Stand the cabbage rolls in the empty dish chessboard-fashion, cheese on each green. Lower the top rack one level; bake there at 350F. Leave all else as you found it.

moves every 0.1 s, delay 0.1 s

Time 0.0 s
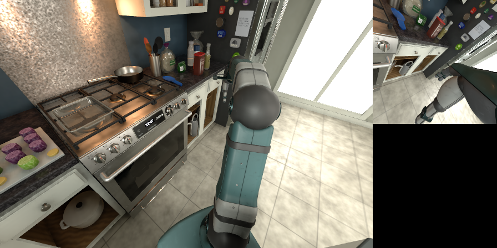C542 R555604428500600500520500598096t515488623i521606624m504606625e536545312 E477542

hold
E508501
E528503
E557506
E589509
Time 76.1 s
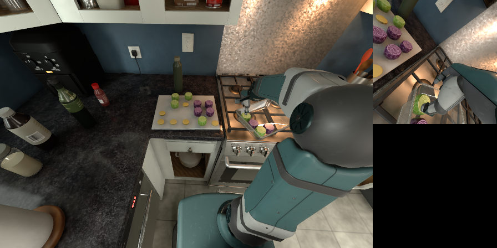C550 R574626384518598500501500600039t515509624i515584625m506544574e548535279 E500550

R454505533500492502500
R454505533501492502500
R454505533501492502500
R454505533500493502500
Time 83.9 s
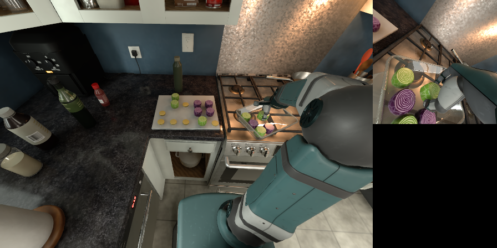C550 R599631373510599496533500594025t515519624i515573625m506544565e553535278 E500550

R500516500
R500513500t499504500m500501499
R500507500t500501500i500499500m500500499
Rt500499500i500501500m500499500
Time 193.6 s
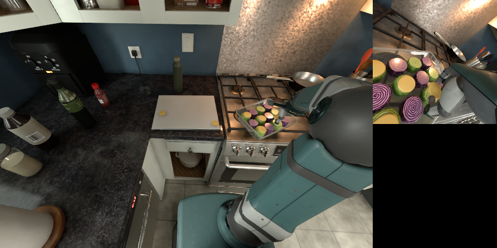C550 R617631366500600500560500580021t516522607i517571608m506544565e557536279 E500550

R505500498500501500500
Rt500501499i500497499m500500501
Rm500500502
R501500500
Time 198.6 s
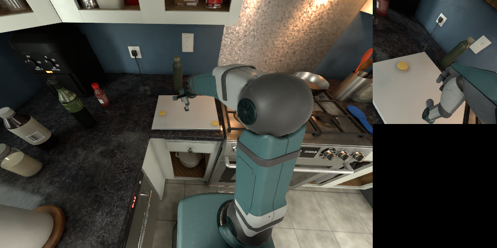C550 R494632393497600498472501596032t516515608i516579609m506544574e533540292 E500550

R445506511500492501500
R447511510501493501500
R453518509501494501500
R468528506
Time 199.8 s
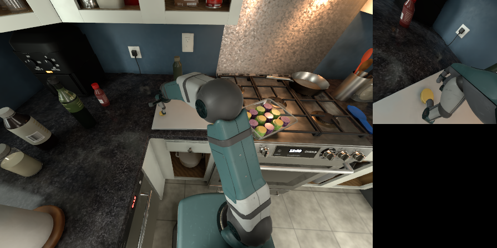C550 R463646399495600497458500591032t516515608i516579609m506544574e518552308 E500550

R500519500
R500517500
R501515499
R501514500
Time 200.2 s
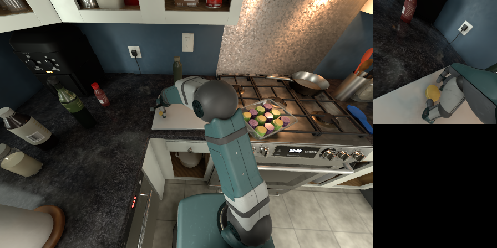C550 R463655399495600497458500591032t516515608i516579609m506544574e516555311 E500550

R500509500
hold
Rt501505499i501495499
hold
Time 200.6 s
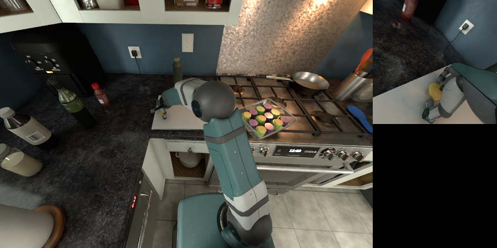C550 R462656399495600497458500591031t516515607i516578608m506544574e516555312 E500550

Rt500504499
Rt500505500i500495500
Ri500495500
Ri500495500
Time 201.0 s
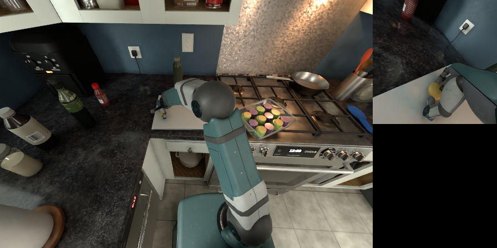C550 R462657399495600497458500591022t516520606i517572607m506544574e516555312 E500550

Rt500499500i500499500
Rt500501499i500498499m500500497
Rt500502499
Rt500503500i500497500m500500497
Rt500503500m500500497
hold
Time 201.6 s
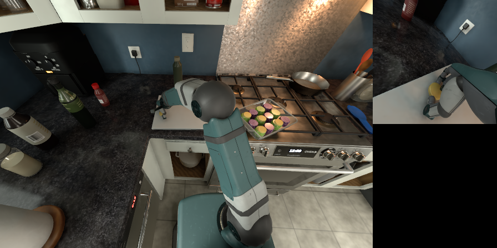C550 R462657399495600497458500591021t516521606i517571607m506544571e516555312 E500550

Rt501503499i501496499m500500497
R501493500
R501476500m500500497
R501459500
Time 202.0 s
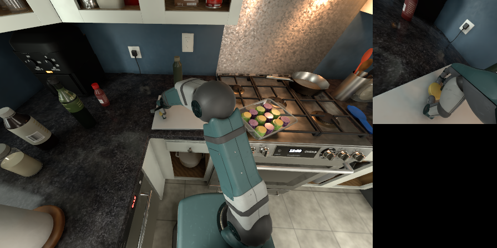C550 R463656399495600497458501591020t517522606i517571607m506544568e516555311 E500550

R502451499
R510452500500501500500t499502500m500501498
R524459499500504500500
R538471498500506500500
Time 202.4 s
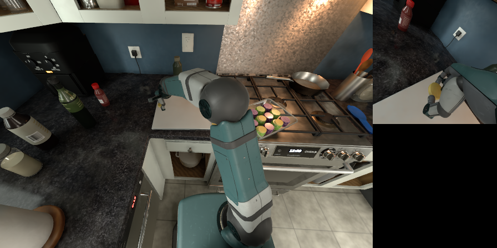C550 R466635399495600498460500592021t517522606i517571607m506544565e523547302 E500550

R548486497500508500500
R552496498500509500500
R554500498500509499500
R555500498499509499500
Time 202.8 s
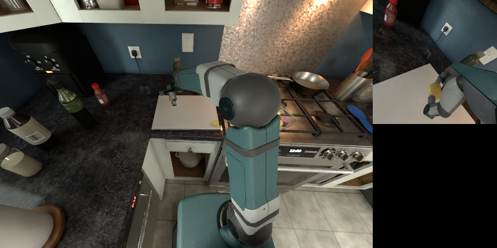C550 R483629398494600499469500595021t516522607i517571607m506545564e529542297 E500550

R555500498499510499500
R555501498500510500500
R556501498500510500500
R556500497500511500500
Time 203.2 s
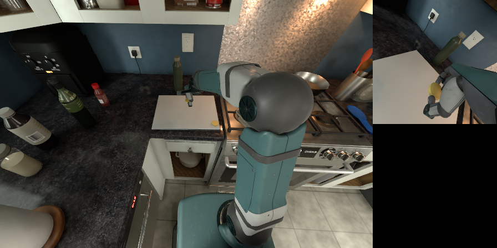C550 R509629396494600499485500599021t516522607i517571607m506545564e538539291 E500550

R556500498500511500500
R556500498500511499500
R556500497500511499500
R556500497500511499500
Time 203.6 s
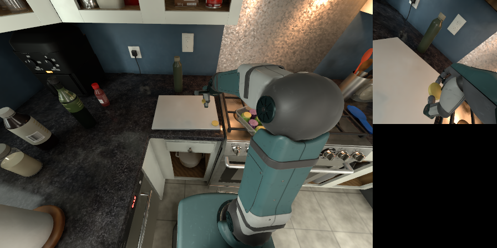C550 R529629395494600500500500600021t516522607i517571607m506545564e542538288 E500550

R556501497499511499500
R557501497499511499500
R557500497500512500500
R556500497500512500500
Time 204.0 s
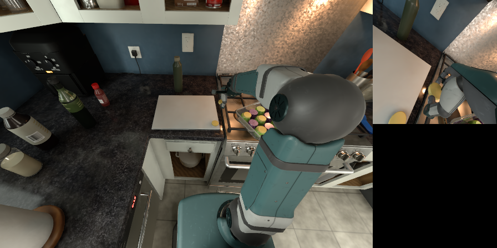C550 R555630394495600500519501598021t516522607i517571607m506545564e547537287 E500550

R556500497500511499500
R557501497500511499500
R557501496500511499500t501503499
R556500496500511499500
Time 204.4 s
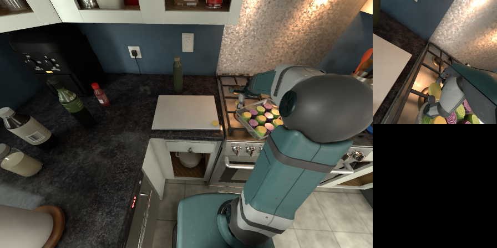C550 R575630393495600501533500594021t516522607i517571607m506545564e551538288 E500550

R556500496500510499500
R552501497500510499500
R546504497500508500500
R533504497500506499500
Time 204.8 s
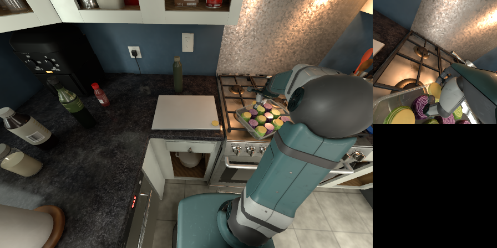C550 R597630392495600502547501588021t517522606i517571607m506545564e557540291 E500550

R516503498
hold
hold
hold
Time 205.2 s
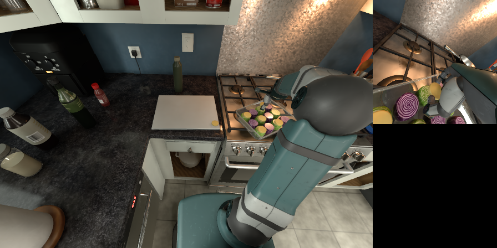C550 R606631391495600502552500586021t517522606i517571607m506545564e560541293 E500550

hold
hold
R500508500
R500517500500500500500
R500519501
